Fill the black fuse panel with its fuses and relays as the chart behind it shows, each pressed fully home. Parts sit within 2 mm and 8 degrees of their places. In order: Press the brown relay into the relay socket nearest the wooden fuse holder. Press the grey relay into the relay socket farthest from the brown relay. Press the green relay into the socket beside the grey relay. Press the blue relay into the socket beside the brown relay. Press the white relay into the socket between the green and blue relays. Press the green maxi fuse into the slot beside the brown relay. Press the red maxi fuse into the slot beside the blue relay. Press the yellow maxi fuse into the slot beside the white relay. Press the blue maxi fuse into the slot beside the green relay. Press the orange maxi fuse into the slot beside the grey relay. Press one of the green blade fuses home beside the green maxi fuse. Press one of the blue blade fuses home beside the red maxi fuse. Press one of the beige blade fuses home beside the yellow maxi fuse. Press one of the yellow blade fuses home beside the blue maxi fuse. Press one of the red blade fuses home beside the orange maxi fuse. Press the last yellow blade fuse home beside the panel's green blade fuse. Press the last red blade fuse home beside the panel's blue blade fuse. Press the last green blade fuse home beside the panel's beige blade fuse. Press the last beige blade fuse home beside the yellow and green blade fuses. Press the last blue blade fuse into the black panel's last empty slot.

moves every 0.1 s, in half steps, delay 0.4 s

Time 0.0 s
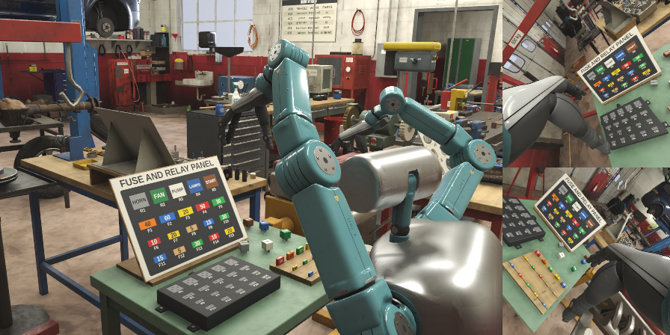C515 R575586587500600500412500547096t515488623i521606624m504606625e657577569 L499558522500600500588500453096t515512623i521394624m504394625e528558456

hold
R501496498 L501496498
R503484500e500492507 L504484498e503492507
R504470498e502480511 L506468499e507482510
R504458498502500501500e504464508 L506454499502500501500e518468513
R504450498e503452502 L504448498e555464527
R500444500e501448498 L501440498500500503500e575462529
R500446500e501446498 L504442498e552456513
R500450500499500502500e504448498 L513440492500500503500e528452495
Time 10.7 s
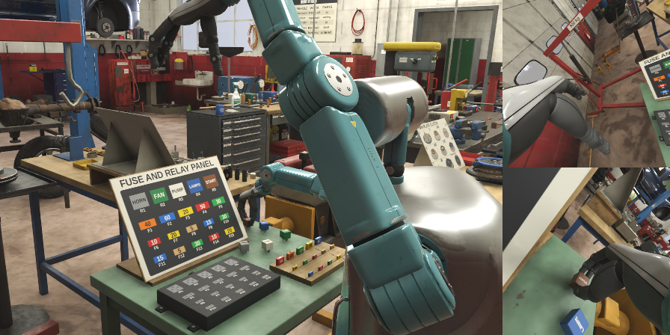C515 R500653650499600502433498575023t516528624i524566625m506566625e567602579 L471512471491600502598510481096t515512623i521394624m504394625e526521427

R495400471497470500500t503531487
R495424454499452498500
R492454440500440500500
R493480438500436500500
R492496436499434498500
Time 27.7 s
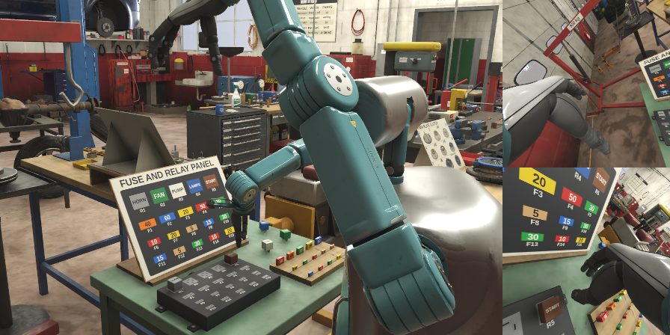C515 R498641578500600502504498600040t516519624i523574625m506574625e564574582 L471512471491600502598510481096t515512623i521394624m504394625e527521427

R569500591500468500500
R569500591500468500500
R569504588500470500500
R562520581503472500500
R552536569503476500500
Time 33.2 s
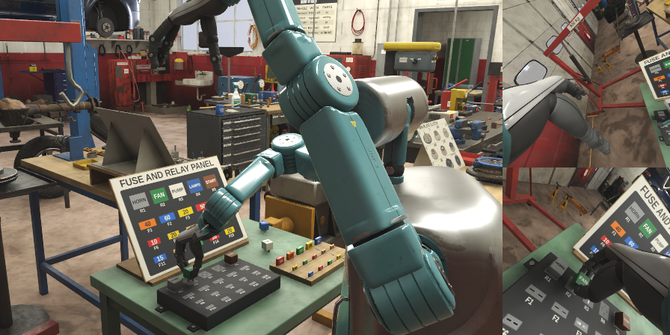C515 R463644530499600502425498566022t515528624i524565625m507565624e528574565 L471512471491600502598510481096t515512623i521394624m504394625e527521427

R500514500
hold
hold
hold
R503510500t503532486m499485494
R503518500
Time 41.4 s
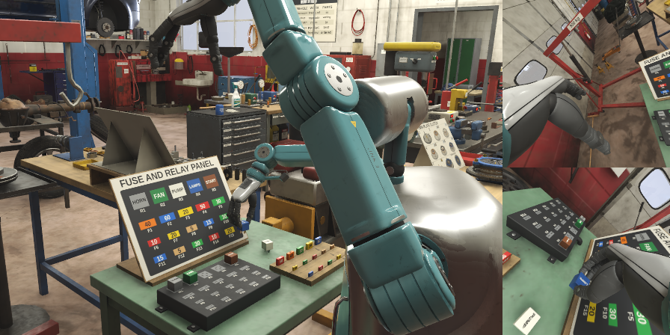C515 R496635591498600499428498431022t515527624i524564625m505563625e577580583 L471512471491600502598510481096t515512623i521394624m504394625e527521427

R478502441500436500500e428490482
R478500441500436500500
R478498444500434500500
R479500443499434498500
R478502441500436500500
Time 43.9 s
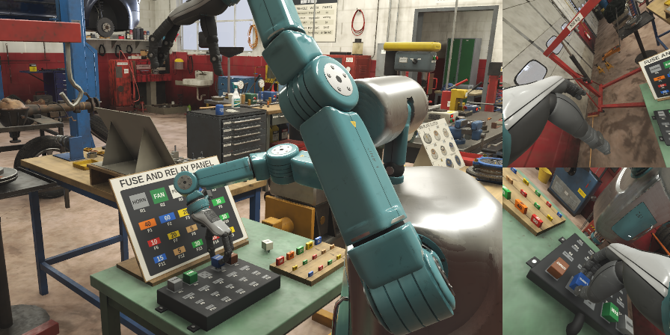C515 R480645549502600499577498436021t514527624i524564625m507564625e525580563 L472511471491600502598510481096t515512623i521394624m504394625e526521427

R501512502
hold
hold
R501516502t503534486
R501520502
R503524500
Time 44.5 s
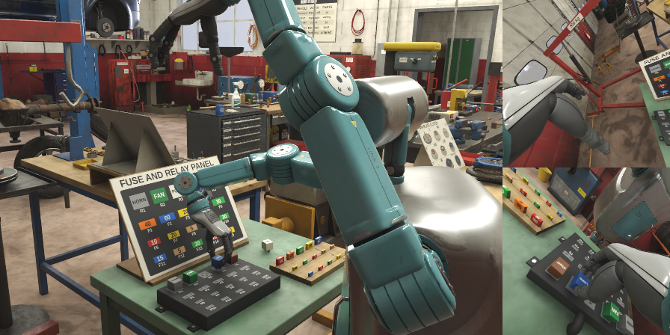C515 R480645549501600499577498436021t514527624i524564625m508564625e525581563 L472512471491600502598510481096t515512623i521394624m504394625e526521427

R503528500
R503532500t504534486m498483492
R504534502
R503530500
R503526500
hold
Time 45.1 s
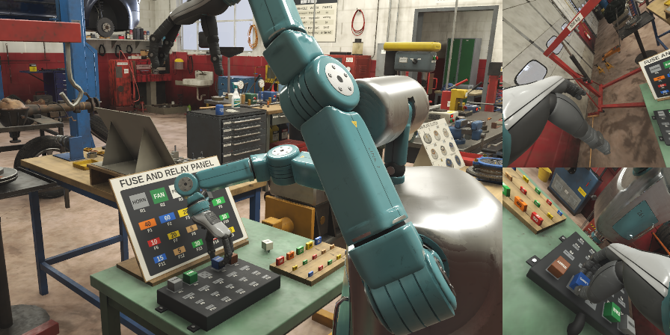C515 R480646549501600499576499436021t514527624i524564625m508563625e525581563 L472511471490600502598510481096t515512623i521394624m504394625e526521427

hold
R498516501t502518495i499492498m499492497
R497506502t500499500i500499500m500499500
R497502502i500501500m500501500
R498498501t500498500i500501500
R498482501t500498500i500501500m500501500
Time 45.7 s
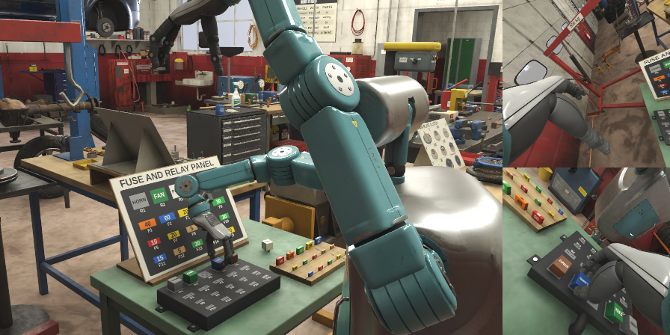C515 R481647549501600499577499436021t515526624i524563625m507563624e525582563 L472511471490600502598510481096t515512623i521394624m504394625e526521427

R500460500t500497500i500502500m500501500e505474504
R508432491t500495500i499507500m500507500e513460510
R523418480498500497500t500498500i500505500m499505500e523458517
R545426463495500494500t500497500i500506500m499507500e535466526
R563446447493500490500i500503500e542478529
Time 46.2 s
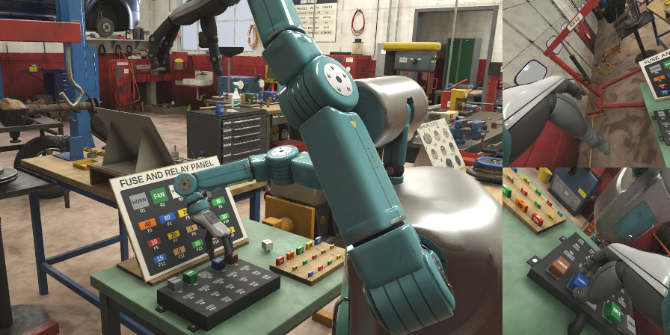C515 R480643549501600499577498436028t515523624i524566625m507566625e525580563 L471512471491600502598510481096t515512623i521394624m504394625e526521427

R576472435490500487500e543490530
R580490430489500486500e541500527
R581500431489500486500e535506523
R574502436489500488500e532508519
R559502448491500492500
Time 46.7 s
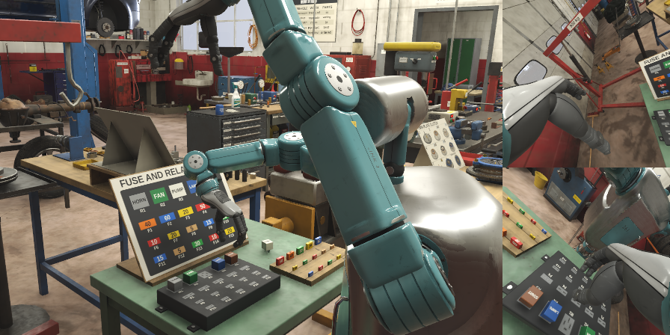C515 R493627538507600495576492436040t515519624i524574625m506574625e535572570 L472512471491600502598510481096t515512623i521394624m504394625e527521428

R539502465492500493500
R520502483
hold
hold
hold
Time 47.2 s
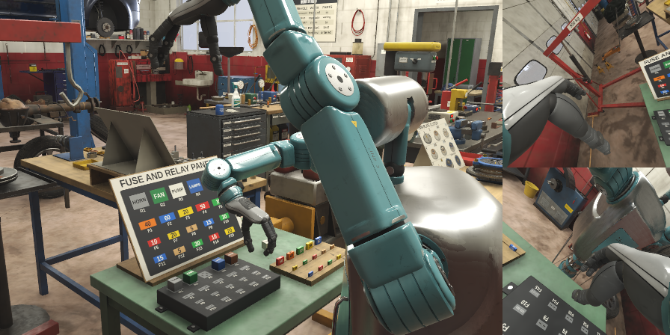C515 R509627524515598489576481437040t515519624i524574625m506575625e541573574 L472512471491600502598510481096t515512623i521394624m504394625e527521428

B498503500
B495512500
B489526499
B484539499
B480548499
B478553500
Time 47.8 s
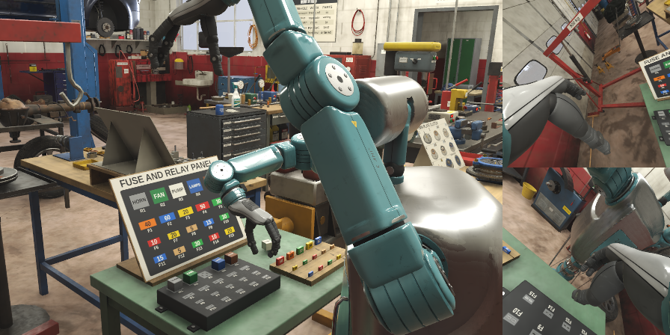C515 R511627523516598487575479438040t515519624i524574625m506575625e542574574 L471512471491600501598510481096t515512623i521394624m504394625e527521427

B477555499
B477553499
B480547499
B484538500
B489527500
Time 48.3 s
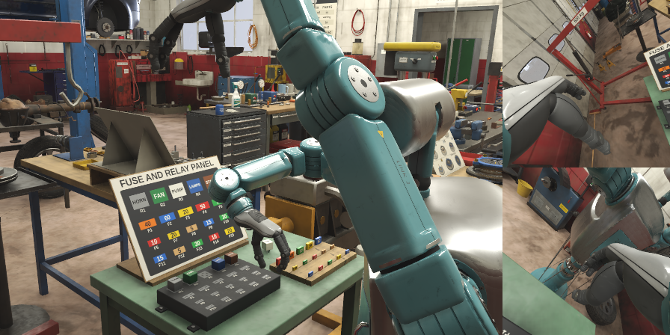C515 R516627500516598487575479437040t515519624i524574625m506575625e547574552 L476512449491600502598510481096t515512623i521394624m504394625e532521405

B494514500
hold
R501502504
hold
hold
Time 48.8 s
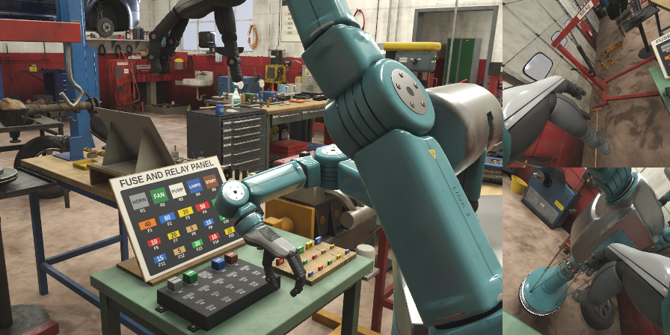C515 R521627474516598487575480437040t515519624i524574625m506575625e553574526 L482511423491600502598510481096t515512623i521394624m504394625e537521379

hold
hold
hold
R499500516500512500500
R499500531501524502500
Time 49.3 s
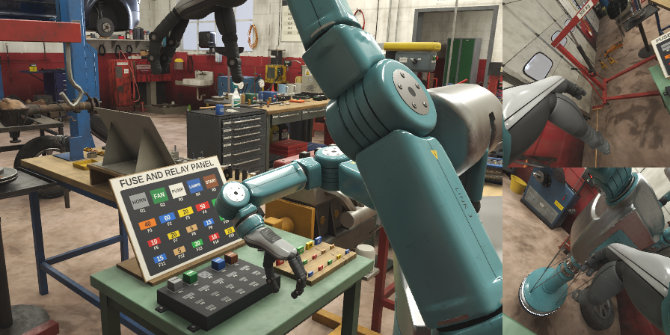C515 R521627475516598487575479437040t515519624i524574625m506575625e553574526 L482512423491600502598510481096t515512623i521394624m504394625e537521379

R500502553501540502500
R501502570502554503500
R499502581504562502500
R498502582504564502500
R498502582503564500500
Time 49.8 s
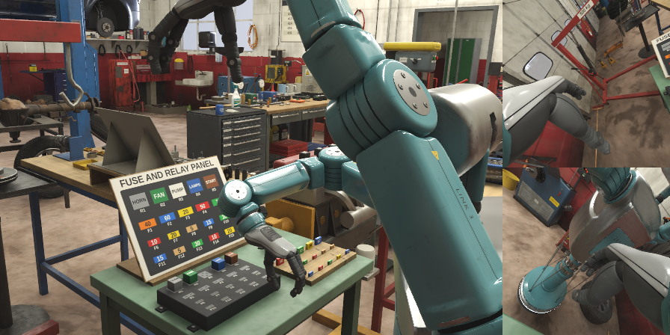C515 R521627477515598486570480431040t515519624i524574625m506575625e557574528 L482512423491600502598510481096t515512623i521394624m504394625e537521379

R499502581503564500500
R499502581504564499500
R499502581506564501500
R498502582506566501500
R498502582504566499500
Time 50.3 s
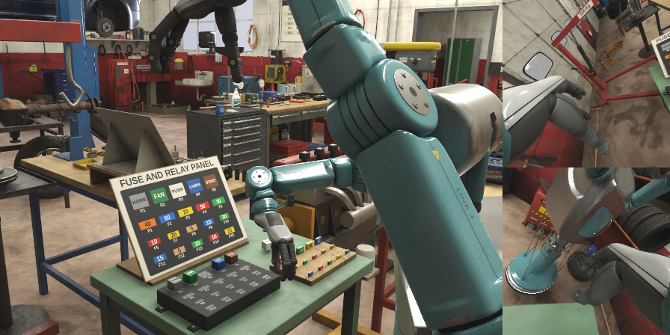C515 R520628497504598483524483405040t515519624i524574625m506575625e578578534 L482512423491600502598510481096t515512623i521394624m504394625e537521379

R496502581504564499500
R498502580504564499500
R498502580504564499500
R498502582503564498500e535514493
R496502581503564498500
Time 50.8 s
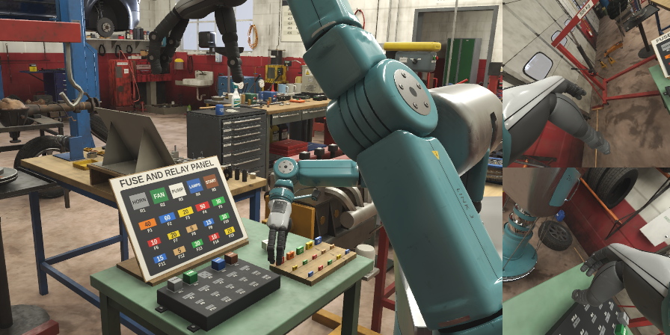C515 R520628519496599487466486407040t515519624i524574625m506575625e595581534 L482512423491600502598510481096t515512623i521394624m504394625e537521379

R496502581503566498500
R496502581503566498500
R496502581503564498500
R496502581502564496500
R495502582500564497500
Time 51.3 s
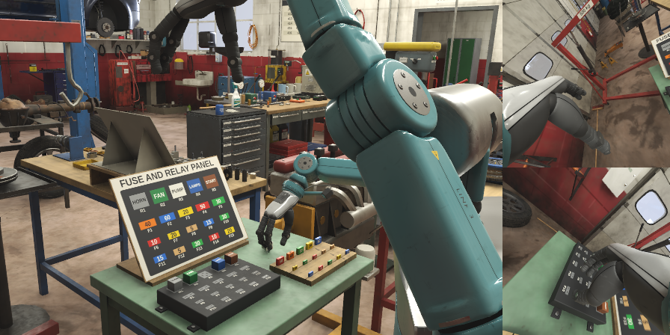C515 R519629543492599494416490446040t515519624i524574625m506575625e606583532 L482512423491600502598510481096t515512623i521394624m504394625e537521379

R495502582500564497500
R496502581502566496500
R495502579502566496500
R494502580502564496500
R495502582500564497500
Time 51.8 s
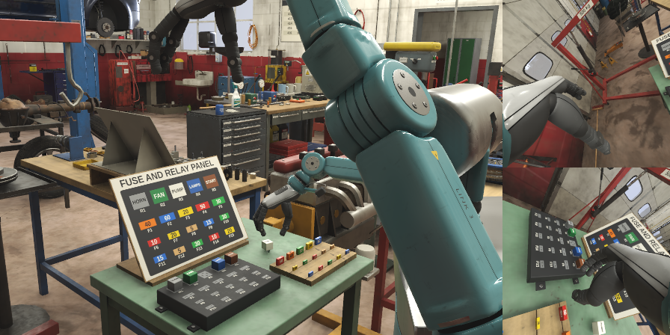C515 R518630565493600499400493502040t515519624i524574625m506575625e607583532 L482512423491600502598510481096t515512623i521394624m504394625e537521379

R494506580500564497500
R494522578499562496500
R495542572499558496500
R496570551500540497500
R498588527502522499500
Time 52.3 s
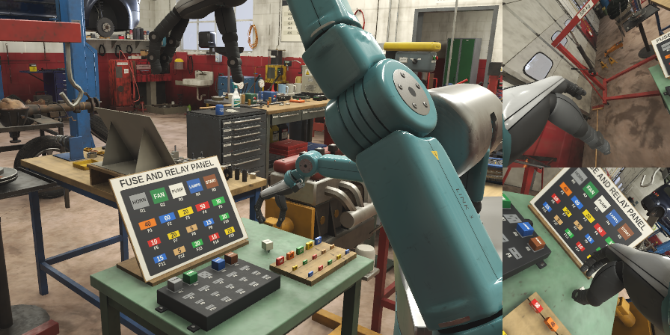C515 R517630587496600501419496558040t515519624i524574625m506575625e598581534 L482512423491600502598510481096t515512623i521394624m504394625e537521379

R499580508
R498556501
R500528500500500500500
hold
hold
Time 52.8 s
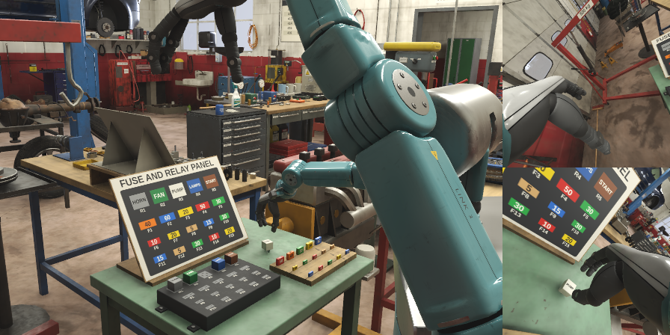C515 R517643600499600501444498583040t515519624i524574625m506575625e587582535 L482512423491600502598510481096t515512623i521394624m504394625e537521379

hold
R497508500
R496514498t500503500i500498500m500498500
R499518498t500505500i500496500m500496500
R500516500i500496500m500496500
R500512500t500504500i500496500m500496500
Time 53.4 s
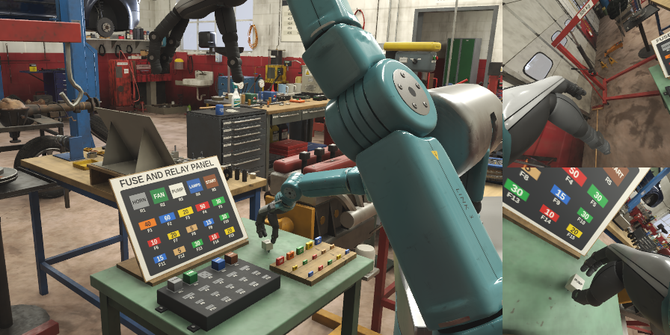C515 R516650600499600501445498584040t515519624i524574625m506575625e585584534 L482512423491600502598510481096t515512623i521394624m504394625e537521379

R500506500t500503500i500496500m500496500
Rt500503500i500496500m500496500
R500502500t500503500i500496500m500496500
Rt500503500i500495500m500496500
R500498500t500504499i500498499m500498499
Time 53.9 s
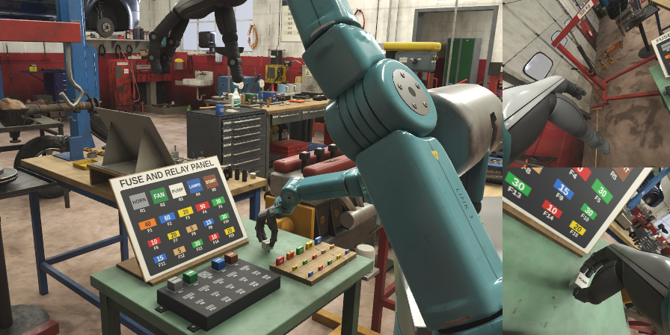C515 R516654600499600501445498584031t515524624i524570625m506570625e583585534 L482512423491600502598510481096t515512623i521394624m504394625e537521379

R500484500t502517495i499493497m500493497
R499464498t503529490i498488496m499488495
R494436492t503531488i498485495m499486494
R487420483500498500500i498484495m499485494
R474428462500494500500t503530488
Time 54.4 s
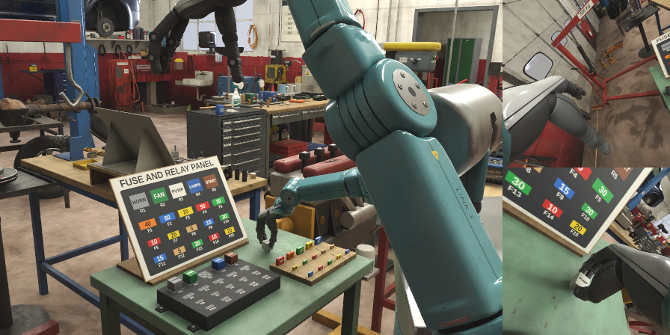C515 R516654600499600501445498584025t515525624i524565625m506566625e583585534 L482512423491600502598510481096t515512623i521394624m504394625e537521379

R458448442499492498500
R446472426499490498500
R438490419500490500500
R437500415500488500500
R437500415500488500500
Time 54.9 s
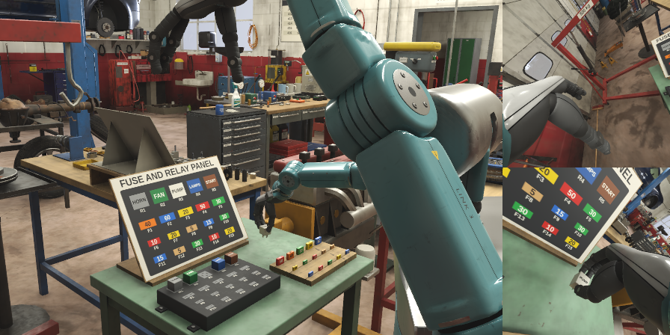C515 R512638594499600501443498582022t515529624i524565625m506566625e588581535 L482512423491600502598510481096t515512623i521394624m504394625e537521379

R438500416500490500500
R438500416500490500500e462494496
R438500416497488500500
R437500417498488501500
R438502416500488500500
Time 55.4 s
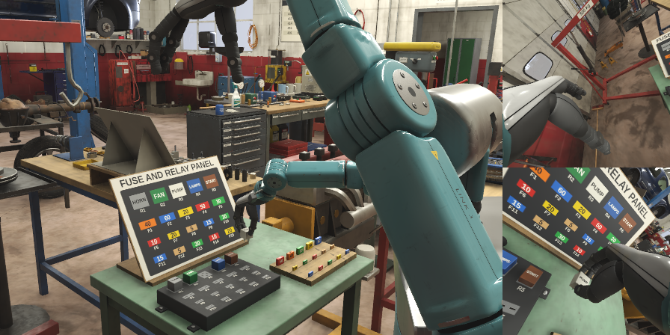C515 R498635575499600502436498577022t515529624i524565625m506566625e584581534 L482512423491600502598510481096t515512623i521394624m504394625e537521379

R438504416500490500500
R444516424500490500500
R454528437500492500500
R474536462e470504490
R489536486498498501500
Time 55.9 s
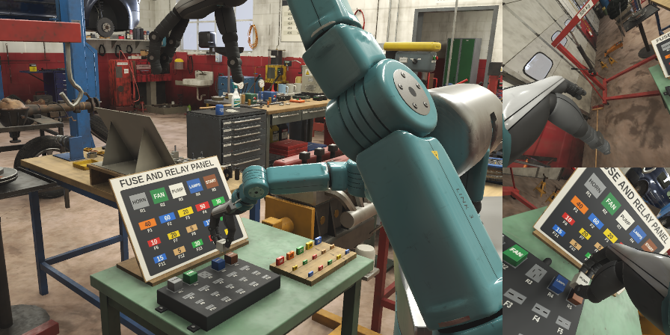C515 R480636551499600501428498569022t515529624i524565625m506566625e570581533 L482512423491600502598510481096t515512623i521394624m504394625e537521379

R499522498
hold
R500500500
hold
hold
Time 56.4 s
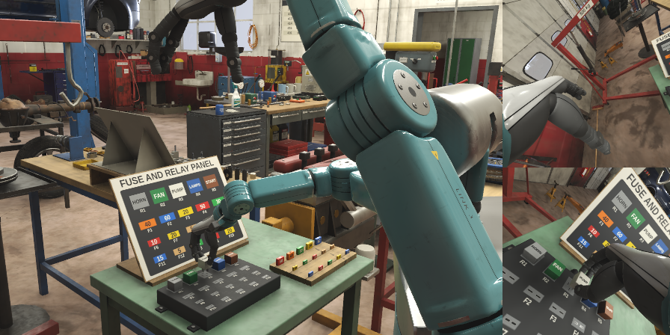C515 R472642540499600501425498566022t515529624i524565625m506566625e563582531 L482512423491600502598510481096t515512623i521394624m504394625e537521379

R498502501
R498504501
R499508498
R499512498
R500510500
R501506502502500499500
hold
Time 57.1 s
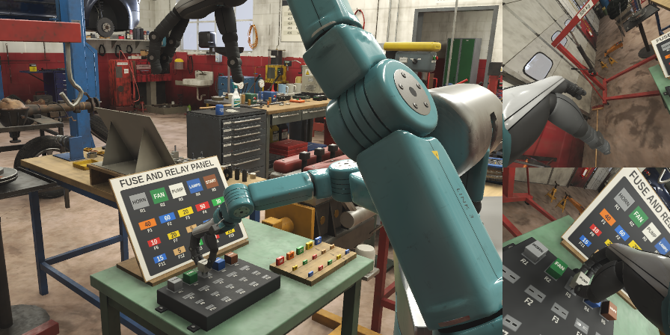C515 R471644540498600501425498566022t515529624i524565625m506566625e563583530 L482512423491600502598510481096t515512623i521394624m504394625e537521379

hold
R500512500t504531487i497483494m500484493
R502520499
R503524500
R503528500
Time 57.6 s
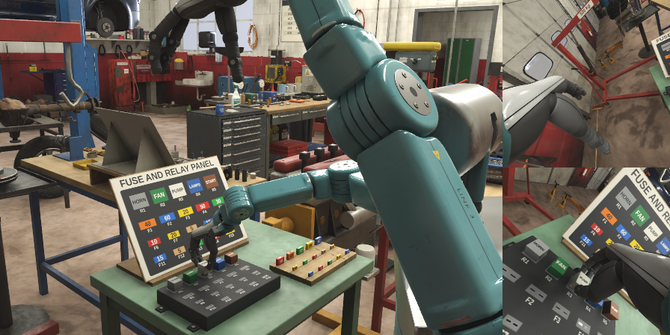C515 R471645540499600501425498566022t515529624i524565625m506566625e562583530 L482512423491600502598510481096t515512623i521394624m504394625e537521379

R504534502
R506538501t504533487
R506538501
hold
hold
